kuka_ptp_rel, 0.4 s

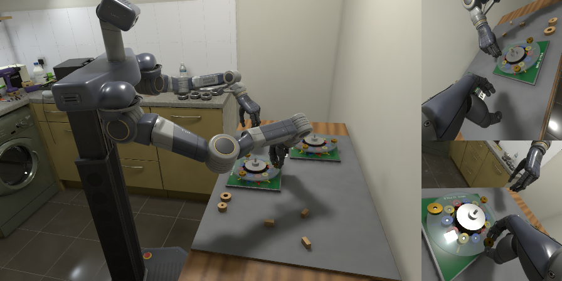R joints 7 73 -64 35 96 -84 -82, 587 -19 77, 0 -1 -100, -25 97 -1, 17, tips 14 31 124, 23 64 125, 6 63 124, -10 40 64, -21 39 57. L joints 63 72 -79 95 86 -68 -23, 504 222 136, 0 0 -100, -64 77 0, 44, tips 16 -17 124, 23 -76 125, 6 -76 125, -9 -40 66, -21 -39 59. Torso joints 614. Base. Camera 345 -1016 707, -1 89 -45, 100 -2 -6

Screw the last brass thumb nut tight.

R: PTP_REL {A1 10.33, A2 -4.78, A3 -4.19, A4 20.39, A5 -8.09, A6 14.72, A7 31.25}
R: GRIP(1.7)
R: SET_thumb({thumb_x 0.1, thumb_y 0.1, thumb_z 0.4})
R: SET_index({index_x 0.6, index_y -0.7, index_z 0.2})
R: SET_middle({middle_x 0.0, middle_y 0.5, middle_z 0.8})
R: SET_ring({ring_x 0.1, ring_y -0.1, ring_z -4.1})
R: SET_little({little_x 0.5, little_y 0.0, little_z -1.7})
L: GRIP(44.2)
